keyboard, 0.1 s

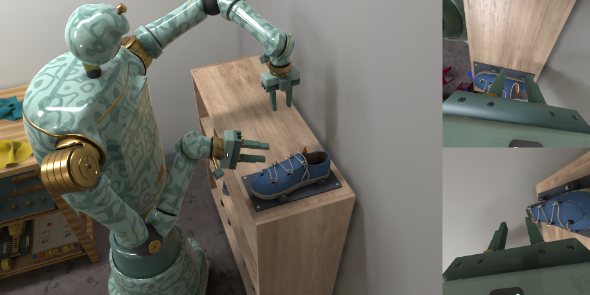R 49 832 808, 97 24 3, -24 97 -7, 39. L 124 824 1012, 4 99 -10, 96 -1 28, 40. Base. Camera 1016, -6 70 71, 100 9 0

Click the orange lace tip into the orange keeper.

esc
